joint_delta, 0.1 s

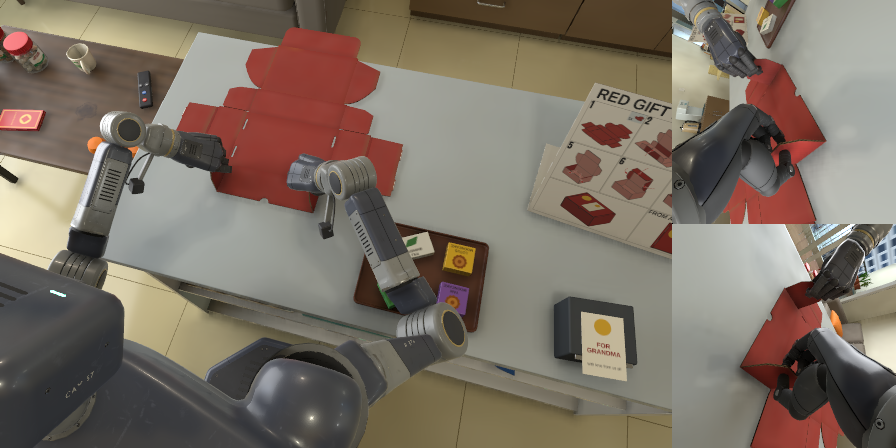R joints 37 46 -71 88 62 -64 -59, 523 -52 51, 35 -2 -94, 4 100 -1, 0, tips 17 37 106, 20 50 108, 6 45 63, -10 43 56, -22 42 51. L joints 41 33 -43 86 58 -86 -85, 522 174 51, 34 1 -94, -2 100 0, 0, tips 18 -36 106, 20 -50 106, 7 -45 63, -10 -43 56, -22 -42 51. Torso joints 587. Base. Camera 87 -263 952, 37 14 -92, 25 -97 -4

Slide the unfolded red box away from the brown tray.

R491491494517479501526500t502516490i503485488m500500500r500500500l500500500 L523490503511500481486500t502485490i503512492m500500500r500500500l500500500 B500500500
